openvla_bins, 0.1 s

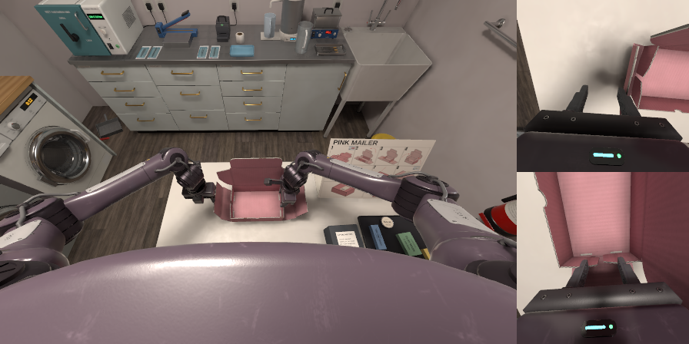R 105 117 811, -11 49 86, -3 -87 49, 54. L -219 117 763, -1 50 87, 100 -2 2, 55. Base. Head 0 60. Camera 839, 0 -50 -87

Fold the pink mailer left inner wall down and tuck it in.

128 128 128 128 128 128 129 138 126 125 128 123 131 143 128 128 128 128 128
